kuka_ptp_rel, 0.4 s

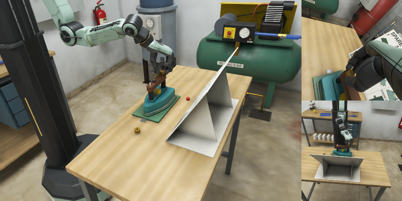R joints 14 14 91 23 -76 -39, 644 -47 982, 0 0 -100, 91 42 0, 18, tips 20 37 148, 31 72 149, 8 75 149, -13 50 70. Torso joints 828. Base. Camera 809 -1003 1433, -20 82 -54, 98 20 -7

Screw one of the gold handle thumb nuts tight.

PTP_REL {A1 2.74, A2 6.33, A3 -9.35, A4 10.50, A5 -9.47, A6 -24.43}
GRIP(22.6)
SET_thumb({thumb_x 0.4, thumb_y -3.6, thumb_z 0.3})
SET_index({index_x 0.2, index_y 3.8, index_z 0.2})
SET_middle({middle_x -0.1, middle_y 4.2, middle_z 1.0})
